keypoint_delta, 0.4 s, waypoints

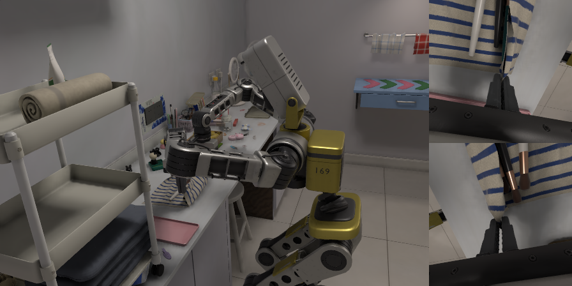R -78 668 1400, 0 100 0, -94 0 35, 7. L -156 662 1203, 0 100 1, 93 0 -36, 2. Base. Camera 1492, -2 37 93, 100 6 0

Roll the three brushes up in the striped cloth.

R529510487504500499496500503 L532509488495500501503500498 B500500500
